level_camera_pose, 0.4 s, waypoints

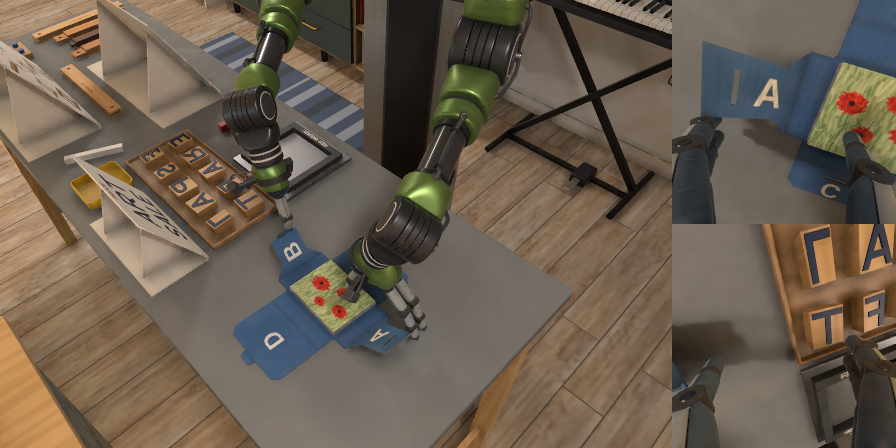R -162 798 771, -13 97 20, -54 -24 80, 126, tips 0 -75 145, 12 74 147, -12 73 147. L 53 806 525, 11 99 -10, -76 15 63, 126, tips 0 75 146, 12 -74 146, -12 -74 147. Base. Camera 845, -3 74 67, 100 3 0
R460699443487597520446476580126t500500500i500500500m500500500 L513702381511599490424515563126t500500500i500500500m500500500 B500500500

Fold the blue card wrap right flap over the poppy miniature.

R468702435487597520449476582126t500500501 L513703381513598489424517562126
